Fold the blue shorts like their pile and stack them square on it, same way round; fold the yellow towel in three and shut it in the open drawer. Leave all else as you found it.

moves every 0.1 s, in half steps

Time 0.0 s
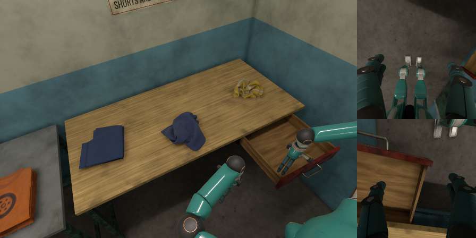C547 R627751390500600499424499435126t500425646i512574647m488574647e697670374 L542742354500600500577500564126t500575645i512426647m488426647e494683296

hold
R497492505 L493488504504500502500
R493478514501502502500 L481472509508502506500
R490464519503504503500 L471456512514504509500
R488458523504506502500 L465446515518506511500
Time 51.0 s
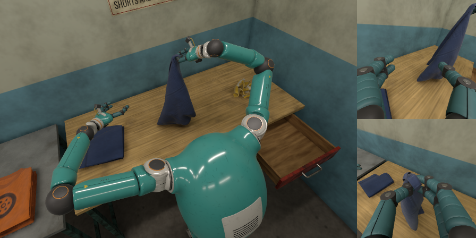C547 R488636483429544554556490582000t500496644i512506647m488502647e592648466 L407674440539517590592489462092t500555646i512446646m488446647e392656313

R498458501505508514500 L504482483513510499500
R498466501505506512500 L505488488508508501500
R498468501504506510500 L505490488508508501500
R498466501505506512500 L504492486510508499500
R497458500505508514500 L504486483513510499500
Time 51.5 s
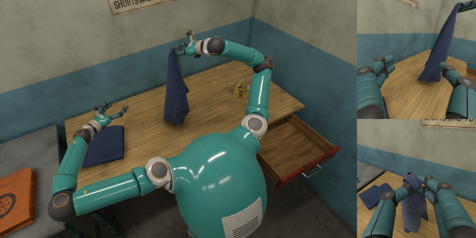C547 R487626484428534560562493578000t500496644i512506647m488502647e590646466 L408671436546509588589493454092t500555646i512446646m488446647e392662310

R497452500506510516500e490482495 L507484481513512499500
R497450503507510518500e490482495 L507484481513512499500
R497450503507510518500e489486496 L507484481513512499500
R497452503506508516500 L507484481513512499500
R498460501503508513500 L505488485511510501500
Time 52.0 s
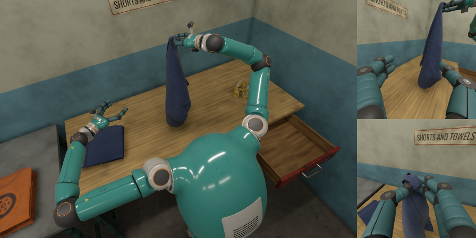C547 R486613485429520568569499572000t500496644i512506647m488502647e587642465 L410666431555498583583499445092t500555646i512446646m488446647e391673308

R499472498 L503490492
R499492498503502503500 L500498497503502500500
hold
hold
hold
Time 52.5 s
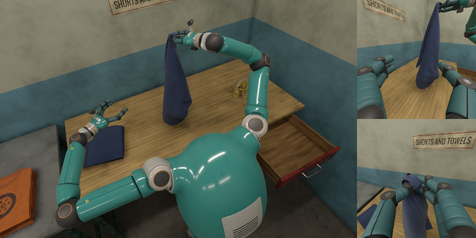C547 R486611485430517569570500571000t500497644i512506647m488502647e586641465 L410665430557497582582501443092t500555646i512446646m488446647e391676309

hold
hold
hold
hold
hold
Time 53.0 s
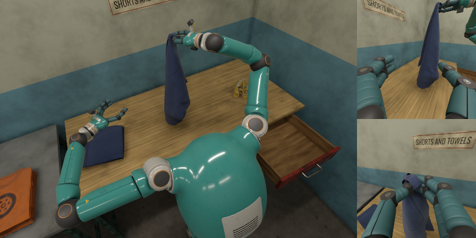C547 R486611485430517569570500571000t500496644i512506647m488502647e586641465 L410665430557497582582501443092t500555646i512446646m488446647e391676309

hold
hold
hold
hold
hold
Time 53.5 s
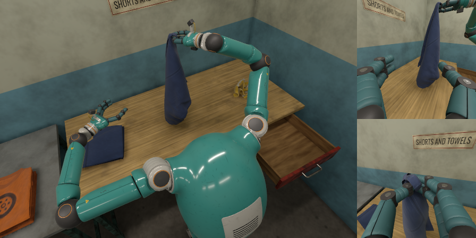C547 R486611485430517569570500571000t500497644i512506647m488502647e586641465 L410665430557497582582501443092t500555646i512446646m488446647e391676309

hold
hold
hold
hold
hold
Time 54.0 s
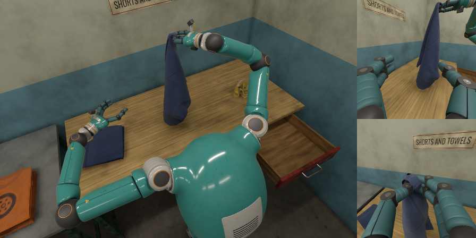C547 R486611485430517569570500571000t500497644i512506647m488502647e586641465 L410665430557497582582501443092t500555646i512446646m488446647e391676309

hold
hold
hold
hold
hold
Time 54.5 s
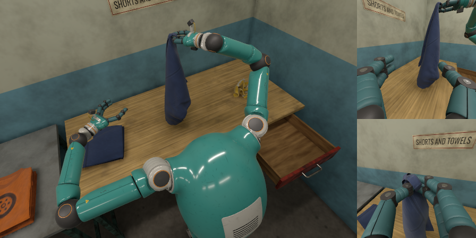C547 R486611485430517569570500571000t500497644i512506647m488502647e586641465 L410665430557497582582501443092t500555646i512446646m488446647e391676309

hold
hold
hold
hold
hold
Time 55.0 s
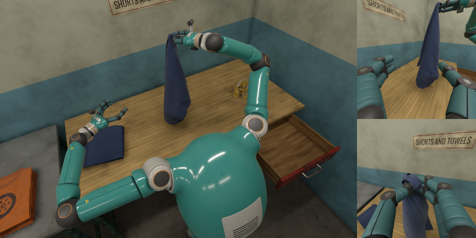C547 R486611485430517569570500571000t500497644i512506647m488502647e586641465 L410665430557497582582501443092t500555646i512446646m488446647e391676309

hold
hold
hold
hold
hold
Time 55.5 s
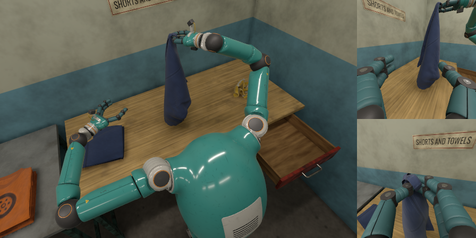C547 R486611485430517569570500571000t500497644i512506647m488502647e586641465 L410665430557497582582501443092t500555646i512446646m488446647e391676309

hold
hold
hold
hold
hold
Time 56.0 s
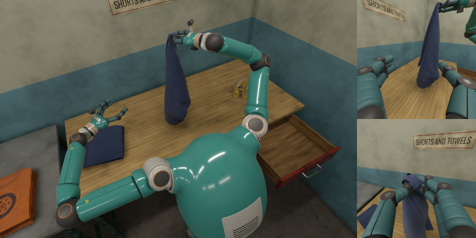C547 R486611485430517569570500571000t500497644i512506647m488502647e586641465 L410665430557497582582501443092t500555646i512446646m488446647e391676309

hold
hold
hold
hold
hold
